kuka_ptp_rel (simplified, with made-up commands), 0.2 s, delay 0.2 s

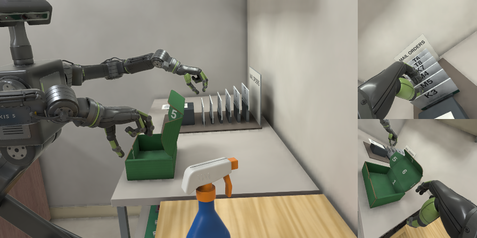R joints 32 101 -32 123 123 -28 -28, 417 -294 980, 29 26 -92, 71 59 39, 76, tips 15 1 124, 24 92 125, 7 92 126, -10 40 66, -21 39 60. L joints 78 64 -69 99 51 -54 43, 610 335 971, 35 -1 -94, -94 0 -35, 14, tips 15 -32 125, 24 -62 125, 6 -61 125, -10 -40 66, -22 -39 59. Torso joints 331. Base. Camera 573 -1072 1272, -4 96 -29, 100 3 -7

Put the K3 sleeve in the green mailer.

R: GRIP(76.4)
L: PTP_REL {A1 -0.63, A2 -0.12, A3 -0.13, A4 -0.33, A5 -0.57, A6 0.68, A7 0.26}
